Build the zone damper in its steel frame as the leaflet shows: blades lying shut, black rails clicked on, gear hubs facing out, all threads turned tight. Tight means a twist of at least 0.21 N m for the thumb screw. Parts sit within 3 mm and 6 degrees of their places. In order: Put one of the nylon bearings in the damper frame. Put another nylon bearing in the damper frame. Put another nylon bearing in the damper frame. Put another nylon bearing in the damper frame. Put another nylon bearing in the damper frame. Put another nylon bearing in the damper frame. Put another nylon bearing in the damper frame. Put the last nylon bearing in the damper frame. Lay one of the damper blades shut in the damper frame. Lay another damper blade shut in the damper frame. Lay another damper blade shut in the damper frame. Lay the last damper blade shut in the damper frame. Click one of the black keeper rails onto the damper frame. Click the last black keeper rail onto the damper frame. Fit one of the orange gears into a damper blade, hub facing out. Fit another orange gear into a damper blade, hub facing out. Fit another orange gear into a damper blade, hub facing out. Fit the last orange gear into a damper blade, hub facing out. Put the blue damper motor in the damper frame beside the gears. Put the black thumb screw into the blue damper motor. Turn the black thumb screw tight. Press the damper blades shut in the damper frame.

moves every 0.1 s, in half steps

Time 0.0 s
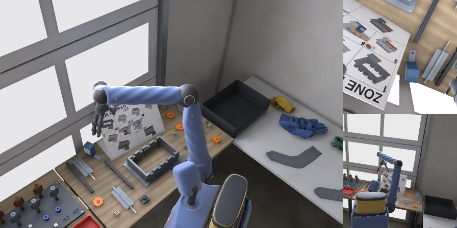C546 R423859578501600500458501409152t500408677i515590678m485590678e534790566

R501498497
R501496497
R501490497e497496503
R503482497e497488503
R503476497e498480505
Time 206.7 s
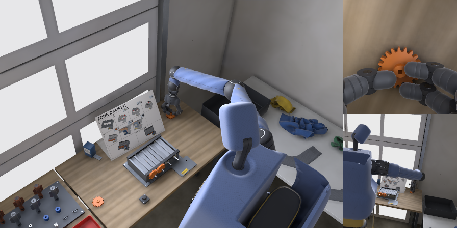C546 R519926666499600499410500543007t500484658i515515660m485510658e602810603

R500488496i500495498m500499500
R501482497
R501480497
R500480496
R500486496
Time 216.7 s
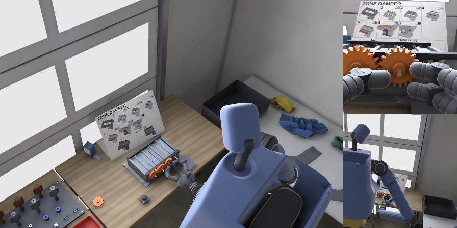C546 R518916549430496571571504570022t500477658i515522660m485521660e675879515

R525482460506494489500i500499500
R508468470508490479500
R492458482512486473500
R483452488513482470500
R478448490514480469500
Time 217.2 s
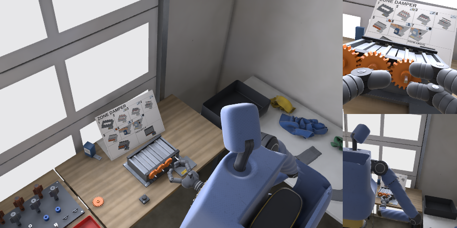C546 R520909542423505564563486576022t500477658i515521660m485521660e681870523

R477446489516478468500
R477446489517476470500
R478446490518476472500e507436583
R478446490519474474500
R475448489519472474500
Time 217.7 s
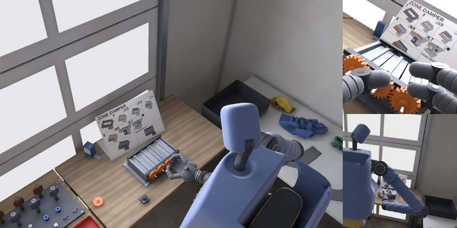C546 R514895539415517549539459582022t500477658i515521660m485521660e683857541

R471458485520472476500
R463466482522472477500
R455478479523470478500
R447488476525468477500
R442496474525468477500
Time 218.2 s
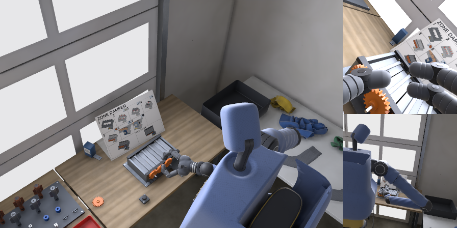C546 R504889534409528532508437577022t500477658i515521660m485521660e678848554

R438496471526468479500
R436496470526466479500
R433496469526464479500
R431496470528464478500e438482557
R430496468528464478500e429488557
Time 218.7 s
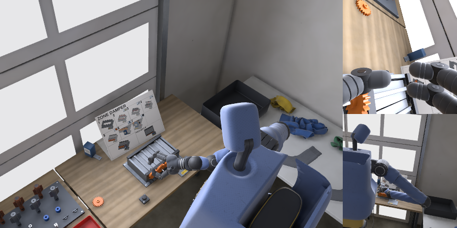C546 R487889526409539514475421556022t500477658i515521660m485521660e665848565

R429496467528464478500e422494551
R429498465526466479500e416504543
R429502467525466477500e405504542
R430510468524468476500e390502544
R430516468524468476500e376496546
